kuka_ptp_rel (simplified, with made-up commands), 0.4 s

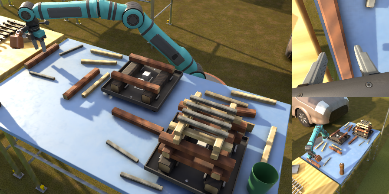R joints 61 37 53 0 90 -57, 520 -828 67, 0 0 -100, 7 100 0, 53. Base. Camera 1428 260 849, -67 -30 -68, -41 91 -1

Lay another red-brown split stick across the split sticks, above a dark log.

PTP_REL {A1 0.14, A2 -0.06, A3 1.52, A4 0.00, A5 -1.45, A6 -0.13}
